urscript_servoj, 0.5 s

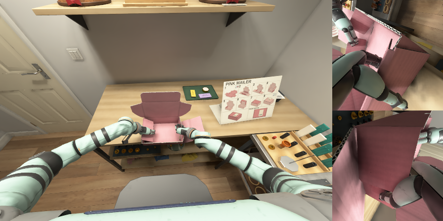R joints 14 36 -47 100 14 -27 -34, 450 -125 57, 84 -11 -53, 9 99 -7, 0, tips 10 32 103, 18 42 105, 3 43 104. L joints 33 39 -57 96 65 -54 -34, 427 102 42, 42 13 -90, 4 99 15, 78, tips 12 1 106, 16 -95 102, 4 -85 105. Torso joints 400. Base. Head -4 49. Camera 66 -6 679, 65 -4 -76, -6 -100 0
servoj([0.2402, 0.6292, -0.8125, 1.7501, 0.2382, -0.4790, -0.5946]) # right
rq_move(255) # right
set_thumb([0.010, 0.032, 0.103]) # right
set_index([0.018, 0.042, 0.105]) # right
set_middle([0.003, 0.043, 0.104]) # right
servoj([0.5804, 0.6802, -0.9975, 1.6737, 1.1358, -0.9449, -0.5878]) # left
rq_move(8) # left
set_thumb([0.012, 0.001, 0.106]) # left
set_index([0.016, -0.095, 0.102]) # left
set_middle([0.004, -0.085, 0.105]) # left
set_torso([0.400])
set_base([0.000, 0.000, 0.0000])
set_head([-0.0624, 0.8617])

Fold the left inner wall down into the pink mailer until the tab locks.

servoj([0.1725, 0.5582, -0.7574, 1.6991, 0.0919, -0.3835, -0.6323]) # right
set_thumb([0.017, 0.062, 0.087]) # right
set_index([0.016, 0.022, 0.093]) # right
set_middle([0.004, 0.036, 0.099]) # right
servoj([0.5389, 0.6494, -0.9709, 1.6611, 0.9868, -0.9751, -0.4428]) # left
rq_move(47) # left
set_thumb([0.013, -0.001, 0.106]) # left
set_index([0.018, -0.080, 0.107]) # left
set_middle([0.003, -0.084, 0.106]) # left
set_torso([0.398])
set_base([0.000, 0.000, -0.0002])
set_head([-0.0597, 0.8615])
